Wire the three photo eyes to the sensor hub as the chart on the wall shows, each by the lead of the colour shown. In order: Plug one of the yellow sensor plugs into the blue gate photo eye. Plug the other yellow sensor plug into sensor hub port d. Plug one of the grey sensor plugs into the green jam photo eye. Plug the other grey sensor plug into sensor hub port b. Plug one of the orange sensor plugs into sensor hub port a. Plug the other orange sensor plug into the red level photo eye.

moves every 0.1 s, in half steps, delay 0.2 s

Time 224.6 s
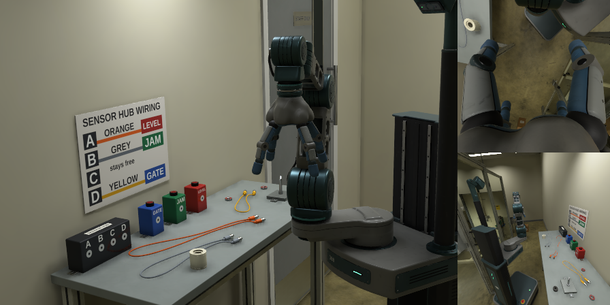C513 R531582589500600500543500410160t500407658i593500658m500593658r407500658e557548647

B500500419
B500500421
B500500424
B500500427
B500500431
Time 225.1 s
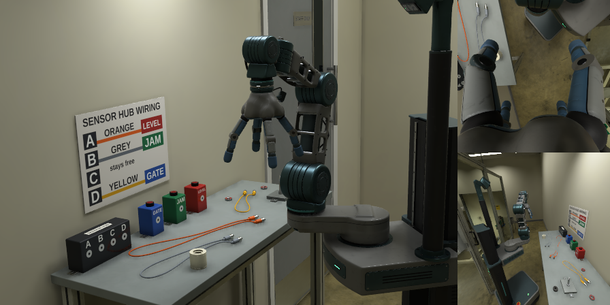C513 R517582614500600500513500401160t500407658i593500658m500593658r407500658e560548661

B500500436
B500500442
B500500448
R501500498 B500500454
B500500461
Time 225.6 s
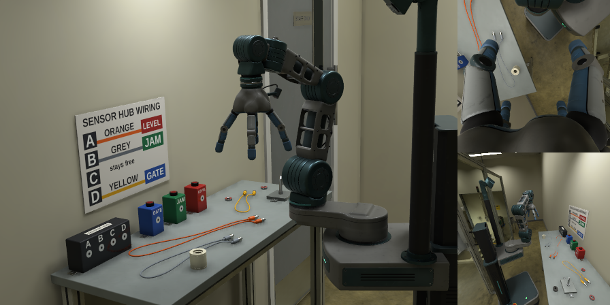C513 R512582638500600500487500401160t500407658i593500658m500593658r407500658e567548674

B500500469
B500500476
B500500484
R500500497 B500500491
hold
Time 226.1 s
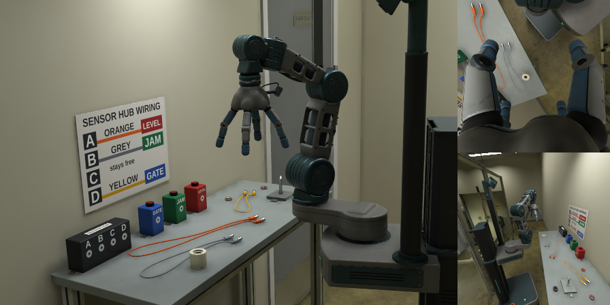C513 R512582648500600500476500403160t500407658i593500658m500593658r407500658e570548678

hold
hold
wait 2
Re495496514
Re493492522
hold
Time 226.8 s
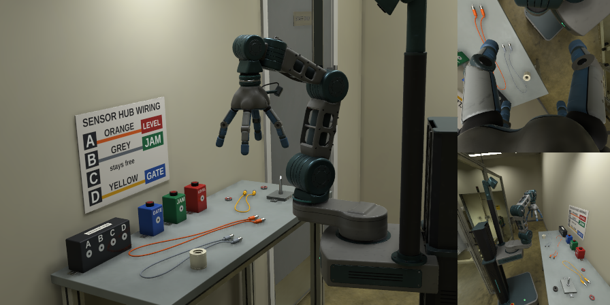C513 R512582649500600500475500403160t500407658i593500658m500593658r407500658e570548679

Re496494515
hold
hold
Re498498509
hold
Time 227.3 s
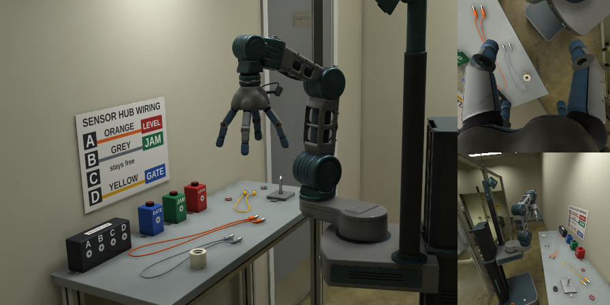C513 R513582649500600500475500403160t500407658i593500658m500593658r407500658e569547682

R502502504500504500500t500511500i490500500m500490500r510500500
R495504506498510499500t500512500i488500500m500488500r512500500
R490508513498518499500t500511500i489500500m500489500r511500500
R489510524497530500500t500510499i490500499m500490499r510500499
R483516532496542499500t500511500i489500500m500489500r511500500
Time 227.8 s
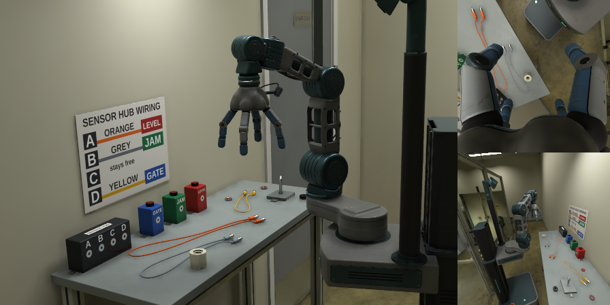C513 R512583649500600500470500404148t500417658i584500658m500584658r416500658e569546683

R476522539496556499500t500511500i489500500m500489500r511500500
R473526547496564499500t500512500i489500500m500489500r511500500
R473526553494568501500t500511500i489500500m500489500r511500500
R474526555494570501500t500511500i489500500m500489500r511500500
R473526557496572502500t500512500i489500500m500489500r511500500
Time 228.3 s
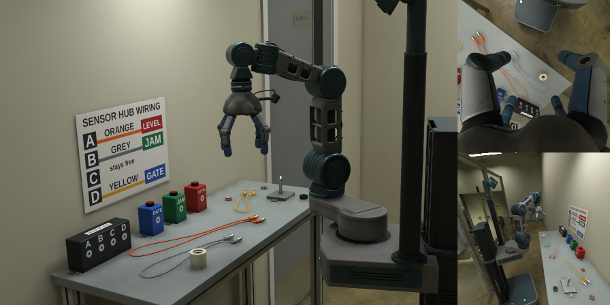C513 R506588659500600495431497428116t500434658i569500658m500569658r431500658e570546684

R471528559496572502500t500512500i489500500m500489500r511500500
R473530560496572502500t500512500i489500500m500489500r511500500e482506504
R473530560498570503500t500512500i488500500m500488500r512500500e474514501
R477530561499570504500t500512500i488500500m500488500r512500500
R474528558498570506500t500513500i487500500m500487500r513500500
